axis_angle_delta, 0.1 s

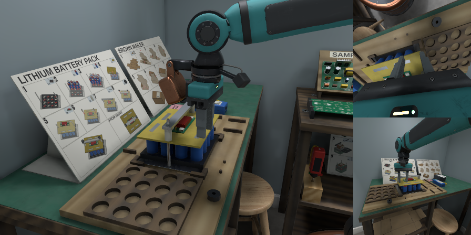R 500 142 940, 1 -1 -100, -2 100 -1, 40. Camera 289 711 1217, 42 -83 -38, -90 -45 -1

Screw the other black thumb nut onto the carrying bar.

position: -3.3 5.4 -1.8; rotation: 0.04 0.03 1.00 11.5
